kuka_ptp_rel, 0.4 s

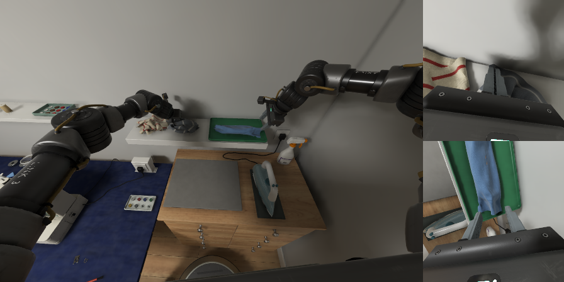R joints 109 42 -116 93 -54 0 -122, 657 -307 1219, 42 15 -90, 91 -14 40, 50. L joints 85 11 -97 48 -41 -18 -68, 834 142 1153, 69 -10 -72, -15 -99 0, 2. Torso joints 946. Base. Head -5 45. Camera 132 -8 1645, 70 -6 -71, -9 -100 0

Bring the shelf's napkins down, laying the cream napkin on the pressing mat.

R: PTP_REL {A1 0.97, A2 -0.67, A3 1.93, A4 1.56, A5 -1.92, A6 3.78, A7 3.04}
L: PTP_REL {A1 4.43, A2 4.24, A3 2.25, A4 10.77, A5 -4.74, A6 -3.38, A7 3.32}
L: GRIP(2.9)
